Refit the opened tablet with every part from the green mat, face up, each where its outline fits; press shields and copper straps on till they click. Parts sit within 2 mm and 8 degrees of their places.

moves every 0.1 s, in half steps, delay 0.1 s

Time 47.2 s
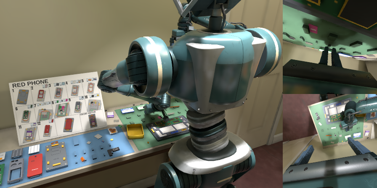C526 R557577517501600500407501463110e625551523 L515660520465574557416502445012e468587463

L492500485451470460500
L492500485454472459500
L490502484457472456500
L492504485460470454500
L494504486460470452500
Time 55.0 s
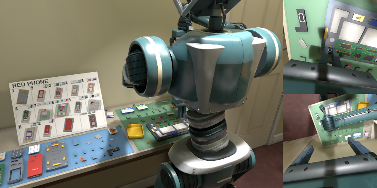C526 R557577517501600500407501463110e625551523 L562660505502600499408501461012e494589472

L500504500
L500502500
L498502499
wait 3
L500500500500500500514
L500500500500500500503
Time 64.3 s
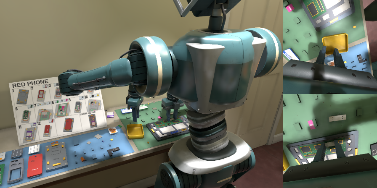C526 R546662500500600500592500540029e616586517 L499648481501600500472500404025e439579435

hold
R500500500
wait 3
R500500500500500500515
R500500500500500500503
R500498500
R502494501
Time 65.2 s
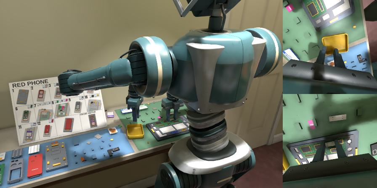C526 R546662500500600500592500540032e616586517 L499648481501600500472500404025e439579435

R502490501500500500475
R500488500500502500500
R501490498
hold
R500498500
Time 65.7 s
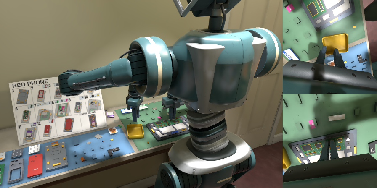C526 R546659499500600500592500539005e616585518 L499648481501600500472500404025e439579435

hold
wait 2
R500506500
R500510500
R500510500
R500506500
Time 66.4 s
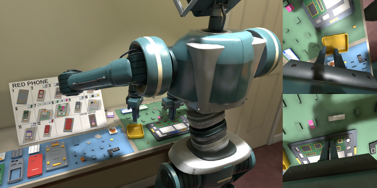C526 R546661500501600500592500539005e616585518 L499648481501600500472500404025e439579435

R500504500
R500504500
hold
hold
R500500500
R500498500
hold
R500502500
R500506500
R500508500
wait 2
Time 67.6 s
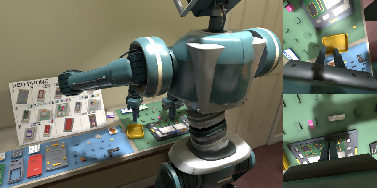C526 R546661500500600500592500539005e616585517 L499648481500600500472500404025e439579435

R500510500
L500500500
R500512500
R500514500
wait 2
R500498500
R499484504500502500500
R487472528506506502500
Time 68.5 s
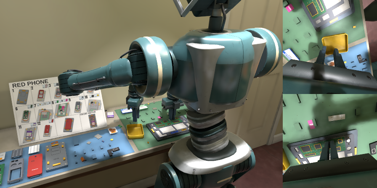C526 R546660500501600500592499538005e616585518 L499648481501600500472500404025e439579435

R477470554513510506515
R468478576520514508500
R464486590525516508500
R461492593527518508500e474488505
R463496593529520509500
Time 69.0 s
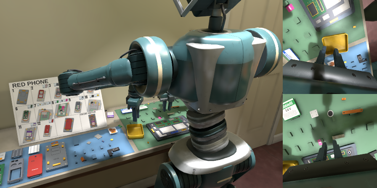C526 R538655519496598518596499526020e612582519 L499648481500600500472500404025e439579435

R463498593529520507500
R465500594529518507500
R465502594530518505500
R466506592528518504500
R469510582522514503500
